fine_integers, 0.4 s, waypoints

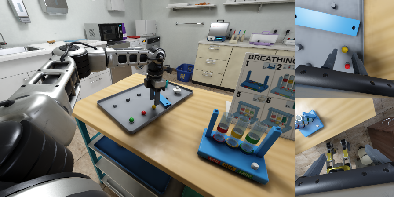R 360 -181 336, 0 0 -100, 1 -100 0, 110. L 484 408 55, 0 0 -100, -37 -93 0, 42. Base. Head 46 32. Camera 103 64 380, 60 61 -53, 71 -70 0
35999,-18117,33645,31399,101,-12,11000,48446,40803,5465,30833,-5988,-23,4185,0,0,0,7949,5534

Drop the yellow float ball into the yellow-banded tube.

36006,-18037,33700,31400,99,-12,11000,48446,40803,2465,30860,-6190,37,4185,0,0,5,7944,5534
